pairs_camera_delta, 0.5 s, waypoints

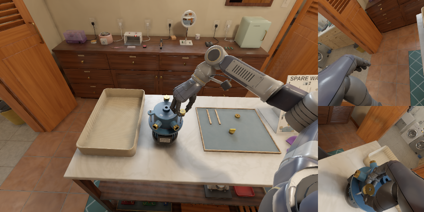R 98 22 606, 0 71 70, -93 25 -26, 20, tips 13 29 124, 24 63 125, 7 65 124, -10 40 60, -21 39 54. L -495 109 362, -1 71 70, 53 60 -60, 96, tips 15 12 123, 21 -106 124, 4 -106 125, -13 -107 122, -28 -104 102. Base. Head -12 45. Camera 644, 1 -71 -70

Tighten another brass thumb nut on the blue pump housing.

R: position x=-1 y=+0 z=+0 rotation rx=+0.1 ry=+39.0 rz=+38.3 grip=-17 thumb thumb_x=+3 thumb_y=+12 thumb_z=-3 index index_x=-2 index_y=-7 index_z=-2 middle middle_x=-1 middle_y=-5 middle_z=-1 ring ring_x=-1 ring_y=+1 ring_z=-3 little little_x=+0 little_y=+2 little_z=-3 | L: position x=+0 y=+0 z=+1 rotation rx=-0.1 ry=+0.0 rz=+0.0 | base forward=+0 left=+0 turn_left=+0.0
